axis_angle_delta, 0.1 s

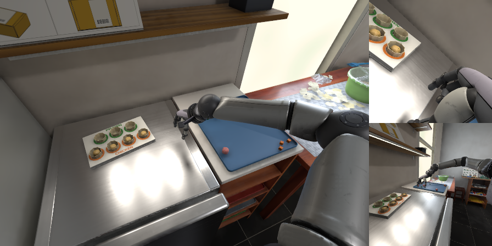R 548 -186 76, -2 23 -97, 100 9 0, 37, tips 13 5 104, 13 73 105, 5 36 62, -9 34 55. Base. Camera 126 -33 562, 65 -27 -71, -38 -92 0

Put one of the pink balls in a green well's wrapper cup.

position: -4.3 -6.0 -0.3; rotation: 0.96 0.06 -0.28 7.0; gripper: 3.7; thumb: 0.0 0.0 0.0; index: 0.0 0.0 0.0; middle: 0.0 0.0 0.0; ring: 0.0 0.0 0.0
base: 0.0 0.0 0.0
